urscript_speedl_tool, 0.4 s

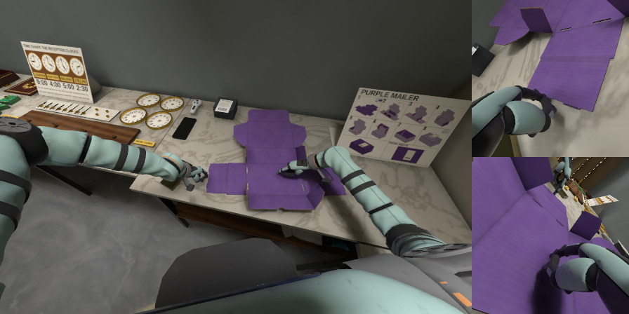R 251 610 360, -5 100 3, -95 -6 32, 0, tips 27 65 79, 23 92 102, 5 34 54. L -152 599 310, -5 98 -19, -48 -19 -86, 0, tips 28 -65 79, 21 -90 103, 5 -34 54. Base. Head -10 49. Camera 616, 1 80 60, 100 -1 0

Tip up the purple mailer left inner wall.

speedl(in_tool([0.000, 0.001, 0.000, 0.00, 0.00, 0.00]), a=5) # right
rq_move(255) # right
set_thumb([0.000, 0.000, 0.000]) # right
set_index([0.000, 0.000, 0.000]) # right
set_middle([0.000, 0.000, 0.000]) # right
speedl(in_tool([0.016, -0.006, 0.029, 0.37, 0.87, -0.07]), a=5) # left
rq_move(255) # left
set_thumb([0.000, 0.000, 0.000]) # left
set_index([0.006, -0.003, -0.004]) # left
set_middle([0.000, 0.000, 0.000]) # left
set_base([0.000, 0.000, 0.002])
set_head([0.00, 0.00])
